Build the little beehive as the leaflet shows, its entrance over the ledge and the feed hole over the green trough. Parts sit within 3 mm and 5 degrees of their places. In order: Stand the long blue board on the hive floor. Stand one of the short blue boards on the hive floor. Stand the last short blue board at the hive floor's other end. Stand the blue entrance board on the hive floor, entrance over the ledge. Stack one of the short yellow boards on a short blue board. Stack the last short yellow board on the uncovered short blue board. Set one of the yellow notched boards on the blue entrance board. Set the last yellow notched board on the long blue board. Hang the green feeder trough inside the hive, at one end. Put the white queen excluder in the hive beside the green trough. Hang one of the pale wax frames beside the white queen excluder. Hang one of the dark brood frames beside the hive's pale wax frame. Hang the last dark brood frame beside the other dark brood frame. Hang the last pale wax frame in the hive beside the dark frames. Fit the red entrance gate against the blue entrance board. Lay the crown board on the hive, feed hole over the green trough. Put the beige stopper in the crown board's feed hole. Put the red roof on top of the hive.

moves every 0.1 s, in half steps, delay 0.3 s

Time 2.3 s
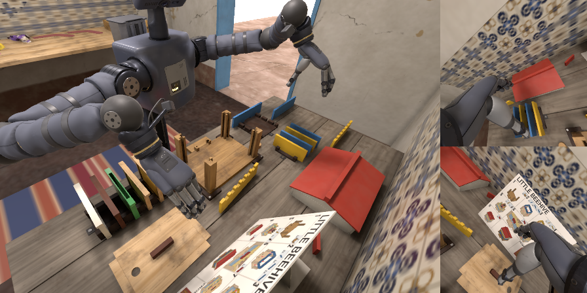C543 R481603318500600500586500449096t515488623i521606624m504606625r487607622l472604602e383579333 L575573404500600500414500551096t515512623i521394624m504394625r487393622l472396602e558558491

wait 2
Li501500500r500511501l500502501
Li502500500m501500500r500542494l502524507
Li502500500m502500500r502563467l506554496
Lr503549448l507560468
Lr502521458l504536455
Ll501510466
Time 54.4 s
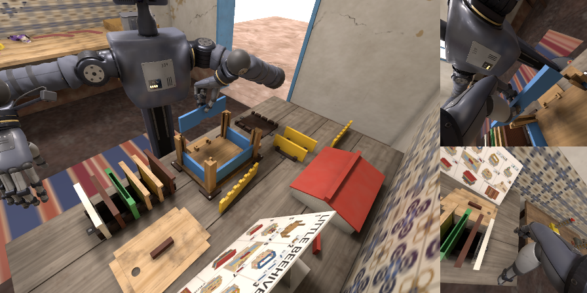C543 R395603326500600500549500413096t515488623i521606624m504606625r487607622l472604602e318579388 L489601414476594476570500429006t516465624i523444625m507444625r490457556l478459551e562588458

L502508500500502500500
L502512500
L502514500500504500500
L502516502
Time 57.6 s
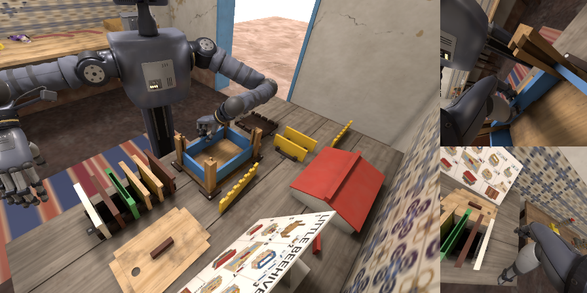C543 R395603326500600500549500413096t515488623i521606624m504606625r487607622l472604602e318579388 L490640414476594477568499427006t516465624i524444625m506444625r490457556l478459551e560606468

Lt500497499i500501499m500502499
Lt500501500i500499500m500499500
Lt500502500i500498500m500498500
Lt500503500i500497500m500497500
Lt500504500i500496500m500496500
Lt500504500i500494500m500493500r500502503l500500503
Lr500504505l500501503
Lr500501505l501502506
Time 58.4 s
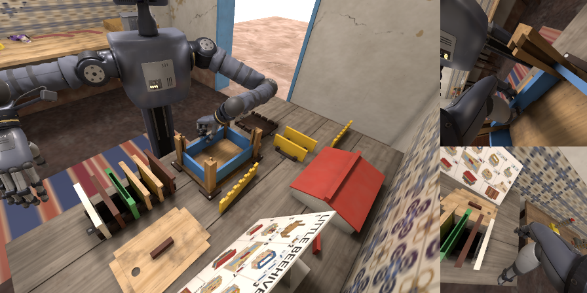C543 R395603326500600500549500413096t515488623i521606624m504606625r487607622l472604602e318579388 L490640414476594477568499427013t515468624i524440625m507441625r490457556l478459551e560606468

Lr500500503l500501503
L500498500t500501501i500499501r500500502l500500503
L500488500r500500502
L500474500i500499500r500501504l501501503
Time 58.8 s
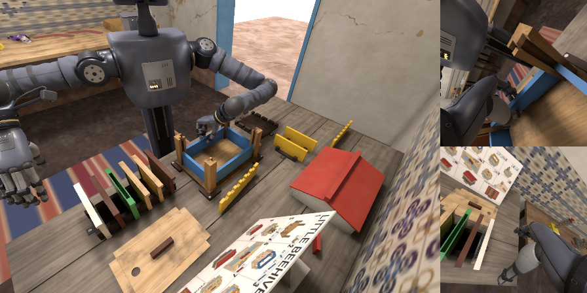C543 R395603326500600500549500413096t515488623i521606624m504606625r487607622l472604602e318579388 L490640414476594477568499427021t515471624i524436625m507435625r490459561l478460556e560606468

L504446501500498500500i500501500r500500502l501500502
L512424502500494500500r500500502l501500501e513460496
L532430504502486498500l500500501
L553450508505478497500
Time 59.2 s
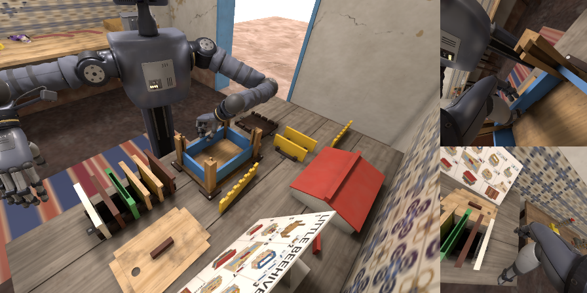C543 R395603326500600500549500413096t515488623i521606624m504606625r487607622l472604602e318579388 L490634414476594477569500427022t515472625i524435625m507435625r490460565l479461559e560603467

L569474511505470497500i500499500
L577494511505466495500
L581500511507466495500
L581500511507466497500
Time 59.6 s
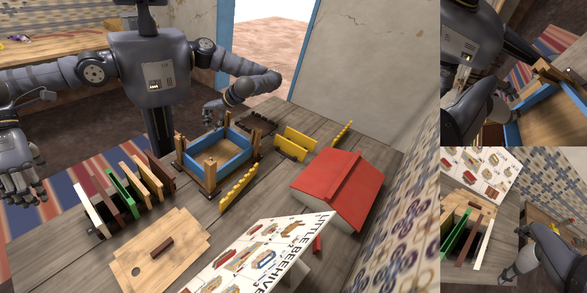C543 R395603326500600500549500413096t515488623i521606624m504606625r487607622l472604602e318579388 L501622416482595476580500439022t515472625i524435626m507435625r490460566l478461560e565595475

L582500509507464497500
L582500509507464495500
L582500509509466498500
L580500509509466498500
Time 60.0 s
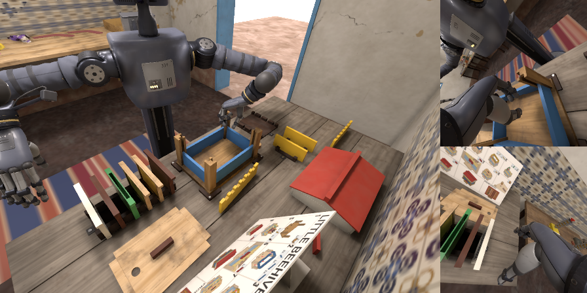C543 R395603326500600500549500413096t515488623i521606624m504606625r487607622l472604602e318579388 L520622418491597477593500463022t515472625i524435626m507435625r490460566l478461560e566591490

L580500509507466497500e498476540
L581500511506466499500
L581498511506464499500
L582500509508464500500
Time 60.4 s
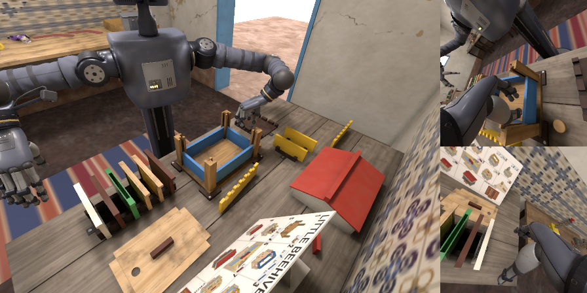C543 R395603326500600500549500413096t515488623i521606624m504606625r487607622l472604602e318579388 L538622420498598481599500489022t515472625i524435626m507435625r490460566l478461560e566587499

L582500507508466500500
L582500507508466500500
L582500509508466501500
L581500511506466501500
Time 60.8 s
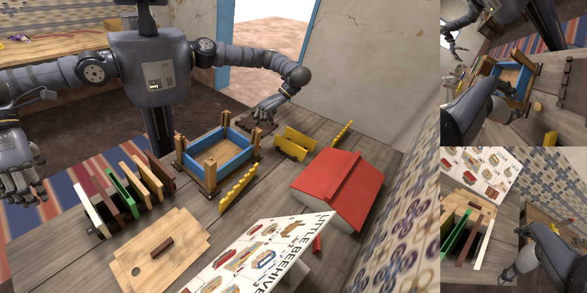C543 R395603326500600500549500413096t515488623i521606624m504606625r487607622l472604602e318579388 L556622423502599487599500516022t515472625i524435626m507435625r490460566l478461560e566584505

L582500509506464501500
L584498510508464501500
L584498510507466503500
L582504507506466503500
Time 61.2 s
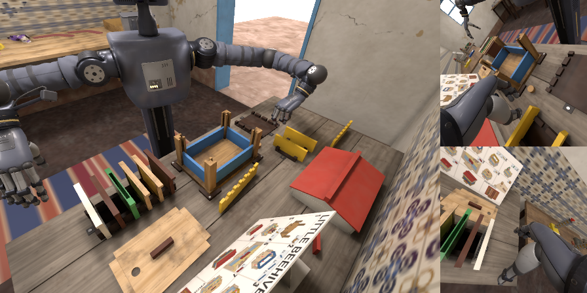C543 R395603326500600500549500413096t515488623i521606624m504606625r487607622l472604602e318579388 L575622425503600493591500542022t515472625i524435626m507435625r490460566l478461560e565584506

L574522508506468503500
L564540508504474503500
L542546506504484501500e500506490
L520540502502492498500e501502496
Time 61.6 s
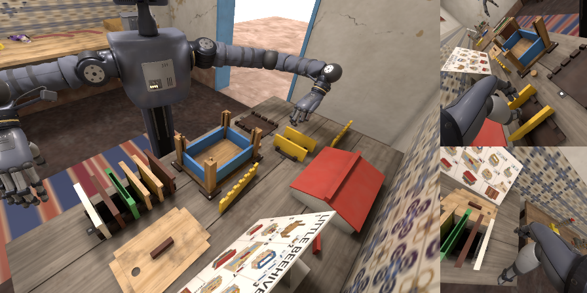C543 R395603326500600500549500413096t515488623i521606624m504606625r487607622l472604602e318579388 L593624427500600499577501564022t515472625i524435626m507435625r490460566l478461560e566585502

L506522499
L500506500
hold
hold
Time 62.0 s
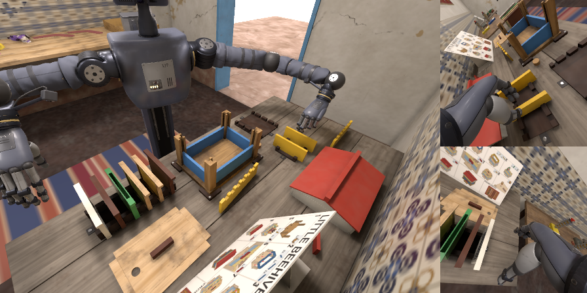C543 R395603326500600500549500413096t515488623i521606624m504606625r487607622l472604602e318579388 L599632428500600500572500570022t515472625i524435626m507435625r490460566l478461560e566586500

L500502500
L500508500
L500520500
L500532500
L500536500
